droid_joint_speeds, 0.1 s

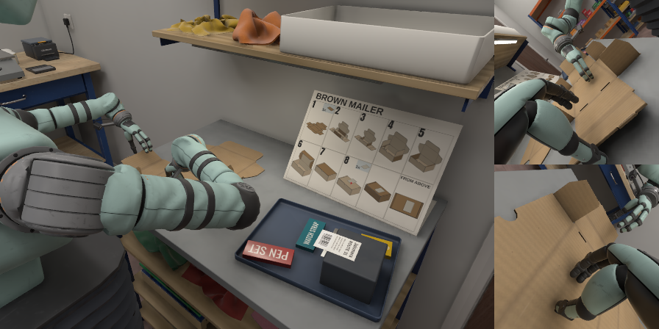R joints 63 29 -64 93 78 -61 -1, 469 52 815, 18 -1 -98, 8 100 1, 36, tips 12 14 105, 17 62 105, 3 64 105. L joints 39 54 -24 71 148 -97 -57, 502 285 850, 1 -37 -93, -2 93 -37, 75, tips 12 4 105, 18 -83 105, 3 -83 105. Torso joints 227. Base. Camera -60 -647 1415, 66 53 -52, 62 -78 -1

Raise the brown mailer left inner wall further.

[-0.02, -0.03, -0.01, -0.07, 0.00, 0.04, -0.07, 0.55, 0.000, 0.000, 0.000, 0.000, 0.000, 0.000, 0.000, 0.000, 0.000, 0.01, -0.03, 0.00, -0.10, 0.01, -0.05, -0.05, 0.08, 0.000, 0.000, 0.000, 0.000, 0.000, 0.000, 0.000, 0.000, 0.000, -0.001, 0.000, 0.000, 0.00]
